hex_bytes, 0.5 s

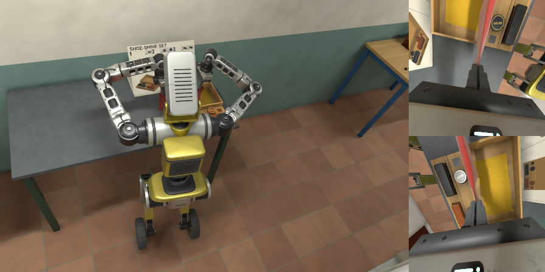R 162 1130 1275, -14 99 -6, -37 0 93, 2. L -34 1130 1192, 12 99 4, 39 -1 -92, 2. Base. Camera 1337, 13 77 62, 99 -17 0

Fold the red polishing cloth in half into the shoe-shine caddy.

3468927528117F87D5FD5CC37AA8A68037FD7CDFFF800800800
